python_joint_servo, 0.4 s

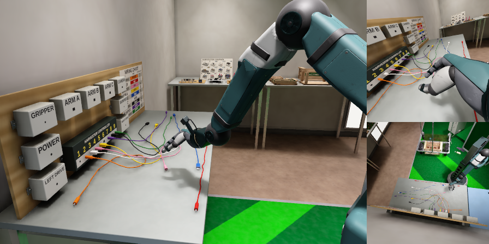R joints 92 43 107 -34 68, 76 -677 130, 54 -63 -56, -76 -65 0, 13, tips 15 27 125, 15 66 125, 7 44 74. Torso joints 635. Base. Camera 583 -25 491, -64 -70 -31, -74 67 -1
arm.servo_j([1.602, 0.746, 1.873, -0.586, 1.186])
arm.gripper.move(0.013)
arm.move_thumb(0.015, 0.027, 0.125)
arm.move_index(0.015, 0.066, 0.125)
arm.move_middle(0.007, 0.044, 0.074)
torso.move(0.635)
base.move(0.000, 0.000, 0.000)

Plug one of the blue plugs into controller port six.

arm.move_thumb(0.016, 0.028, 0.125)
arm.move_index(0.015, 0.065, 0.125)
base.move(-0.099, -0.006, 0.137)
